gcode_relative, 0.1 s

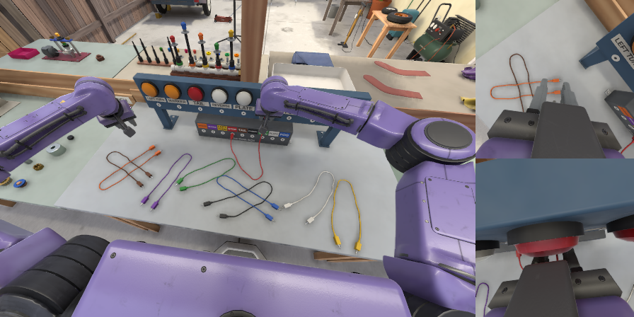R 641 -45 173, 52 0 -86, 0 -100 0, 29. L 516 485 191, 39 32 -87, 64 -77 0, 30. Base. Head 7 56. Camera 121 9 624, 55 7 -83, 12 -99 0

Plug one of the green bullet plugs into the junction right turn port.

T1 G91 G1 X-13.6 Y4.1 Z3.6 A0.0 B0.0 C4.1 S29.3
